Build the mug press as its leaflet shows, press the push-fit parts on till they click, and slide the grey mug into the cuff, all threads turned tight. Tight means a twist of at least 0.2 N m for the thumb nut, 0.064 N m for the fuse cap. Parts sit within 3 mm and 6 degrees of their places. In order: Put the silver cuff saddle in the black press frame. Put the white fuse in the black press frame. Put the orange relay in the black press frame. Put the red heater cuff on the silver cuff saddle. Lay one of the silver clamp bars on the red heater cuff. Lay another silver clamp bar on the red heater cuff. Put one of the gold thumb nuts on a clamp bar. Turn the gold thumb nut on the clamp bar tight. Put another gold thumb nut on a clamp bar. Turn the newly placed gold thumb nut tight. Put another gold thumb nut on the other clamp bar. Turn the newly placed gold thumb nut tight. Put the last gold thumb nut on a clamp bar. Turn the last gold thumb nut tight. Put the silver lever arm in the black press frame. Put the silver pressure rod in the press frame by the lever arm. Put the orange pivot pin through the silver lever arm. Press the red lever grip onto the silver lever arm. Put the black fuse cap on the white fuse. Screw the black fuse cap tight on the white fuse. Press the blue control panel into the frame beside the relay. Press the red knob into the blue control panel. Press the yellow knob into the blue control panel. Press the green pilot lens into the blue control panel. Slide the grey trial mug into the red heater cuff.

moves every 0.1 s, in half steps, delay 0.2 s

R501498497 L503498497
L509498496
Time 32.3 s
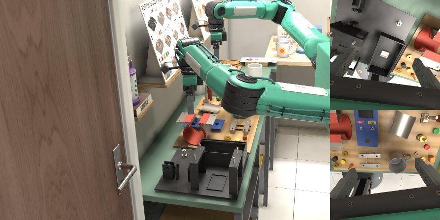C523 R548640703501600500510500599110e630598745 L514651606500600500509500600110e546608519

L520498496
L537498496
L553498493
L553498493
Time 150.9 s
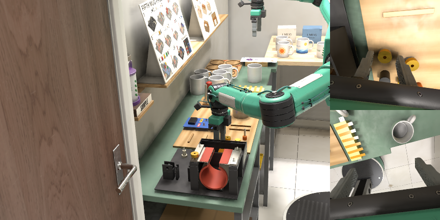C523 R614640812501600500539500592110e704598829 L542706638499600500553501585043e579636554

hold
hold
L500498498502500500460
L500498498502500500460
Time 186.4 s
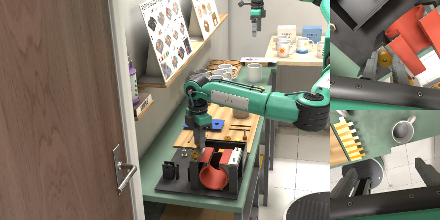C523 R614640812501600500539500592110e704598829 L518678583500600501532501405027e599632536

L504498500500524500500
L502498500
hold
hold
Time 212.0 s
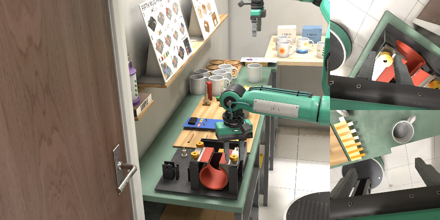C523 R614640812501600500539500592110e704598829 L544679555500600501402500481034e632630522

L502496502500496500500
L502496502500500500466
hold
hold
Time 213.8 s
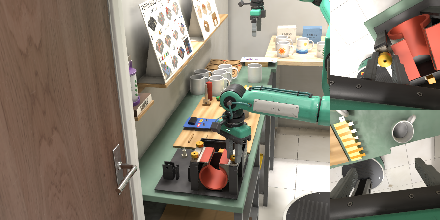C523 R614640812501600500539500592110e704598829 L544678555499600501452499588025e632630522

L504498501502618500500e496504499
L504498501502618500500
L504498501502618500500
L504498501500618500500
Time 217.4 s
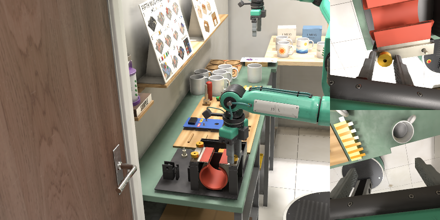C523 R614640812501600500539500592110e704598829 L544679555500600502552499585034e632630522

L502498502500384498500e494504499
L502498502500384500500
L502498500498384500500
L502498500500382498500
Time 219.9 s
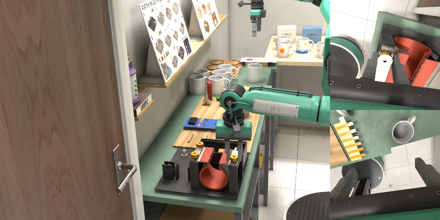C523 R614640812501600500539500592110e704598829 L544679555499600501406499533026e632629522

L504498501502618500500
L504498501500618500500e496504499
L504498501500618502500
L504498501502618502500
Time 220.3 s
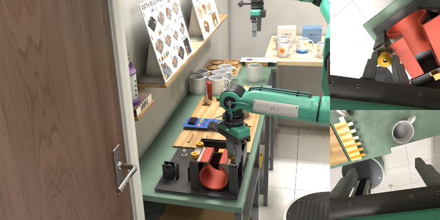C523 R614640812501600500539500592110e704598829 L544679555500600501461499592026e632629522

L504498501502618500500
L504496501500618500500e494504499
L504496501500618500500
L504496501500618500500
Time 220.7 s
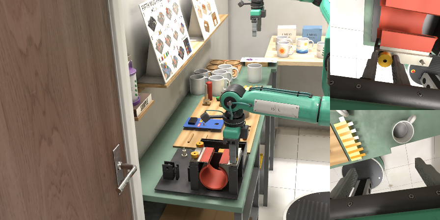C523 R614640812501600500539500592110e704598829 L544679555499600501543499590026e632630522

L504496501500618500500
L504496501500616500500e496502499
L504496501502616500500
L504496501502618500500
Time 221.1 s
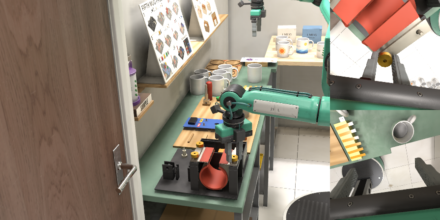C523 R614640812501600500539500592110e704598829 L544679555500600501596500528026e632630522

L504496501500618502500
L504496501500616502500e496504499
L504496501500616502500
L504496501502616500500
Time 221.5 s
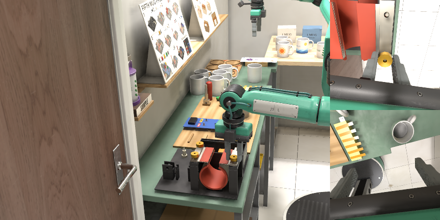C523 R614640812501600500539500592110e704598829 L544679555500600501585501448026e632630522

L504496501502618500500
L504496501502616500500e498502498
L504496501502608502510
L504496501502570502508
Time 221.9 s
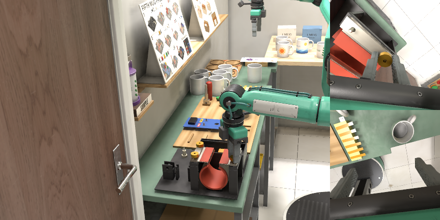C523 R614640812501600500539500592110e704598829 L544679555500600501518501402026e631630522

L504496501500528500500
hold
L500498500500492500500
L500498498500452500500
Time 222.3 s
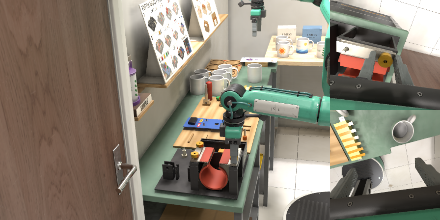C523 R614640812501600500539500592110e704598829 L545678555500600501476501403034e632630522

L502498500500410500500e496504499
L502498502500388500500
L502498502500384500500
L502498500500384500500
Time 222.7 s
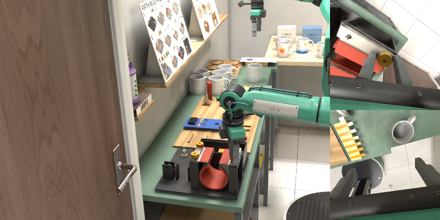C523 R614640812501600500539500592110e704598829 L544678555500600501519501402034e631630522

L502498500500384500500e498502498
L502496500500382500500
L502498500500384498500
L504498500500384498500
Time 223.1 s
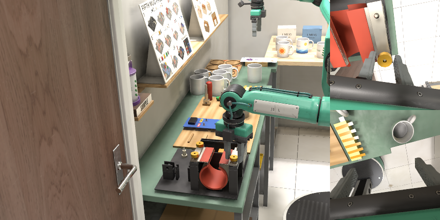C523 R614640812501600500539500592110e704598829 L544678555500600502585501448034e632630522

L502498502498384500500e494504499
L502498502498384500500
L502498502500384500500
L502498500500382498500
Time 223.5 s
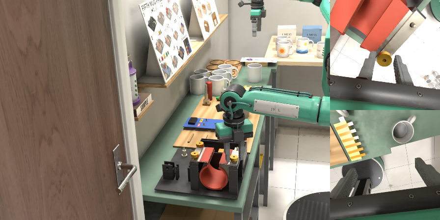C523 R614640812501600500539500592110e704598829 L544678555499600501596500528034e632630522

L502498500500382498500e496502499
L502498500500384500500
L502498500500384500500
L502498500500384500500
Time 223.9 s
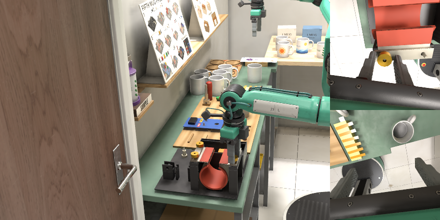C523 R614640812501600500539500592110e704598829 L544678555500600501543499590034e632630522

L502496502500384500500e494504499
L502496502500382500500
L502498500500384500500
L502500500500382498500
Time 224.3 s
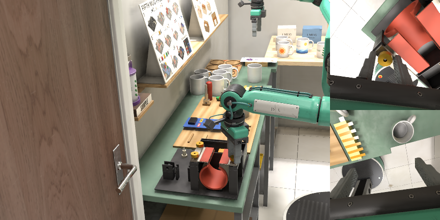C523 R614640812501600500539500592110e704598829 L544678555499600501462499593034e632630522

L502498500500384500500
L502496502500382500500e496504499
L504498500500382500500
L502498500500384500500
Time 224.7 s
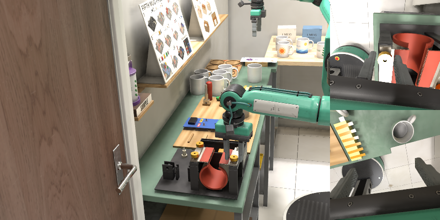C523 R614640812501600500539500592110e704598829 L544678555499600501406499534034e632629522

L502498500500392498500
L502498502500430500500
L502498502
L502498500500496500500
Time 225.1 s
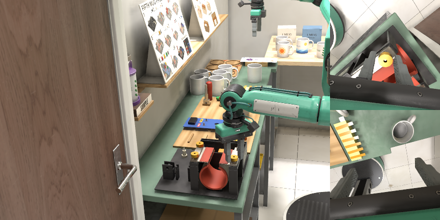C523 R614640812501600500539500592110e704598829 L544678555500600501410501457034e632629522

L502498500500500500493
hold
L502498500500500500493
hold
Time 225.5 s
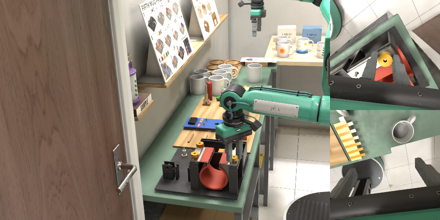C523 R614640812501600500539500592110e704598829 L544678555500600501412500452027e632629522

hold
hold
L504498501500546500493e498506498
L504498501500592500504
L504498501500616500500
